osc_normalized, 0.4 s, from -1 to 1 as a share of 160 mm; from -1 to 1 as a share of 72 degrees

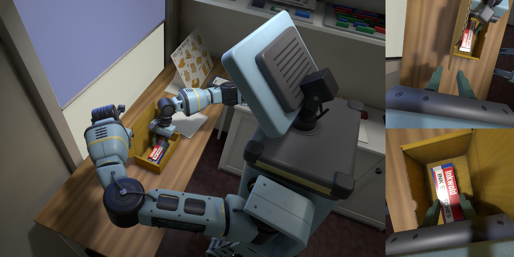R 507 -24 48, -5 35 -94, 99 14 0, 44. L 553 149 212, 2 -26 -97, -99 -10 1, 34. Base. Camera 75 561 987, 28 -61 -74, -86 -50 8

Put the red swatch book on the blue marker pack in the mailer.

[-0.002, 0.002, -0.012, 0.000, 0.000, 0.000, -0.11, 0.000, 0.000, 0.000, 0.000, 0.000, 0.000, 0.38, 0.000, 0.000, 0.000]
